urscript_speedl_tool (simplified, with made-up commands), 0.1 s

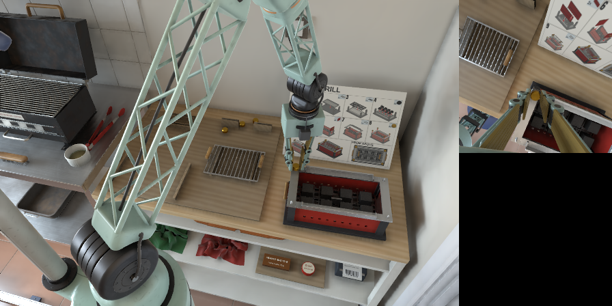R 189 910 807, 0 100 0, 100 0 3, 27. Base. Camera 1054, -4 72 69, 100 5 0

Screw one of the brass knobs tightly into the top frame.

speedl(in_tool([0.000, 0.000, 0.000, 0.00, 0.02, 1.55]), a=5)
rq_move(255)
set_base([0.000, 0.000, 0.00])
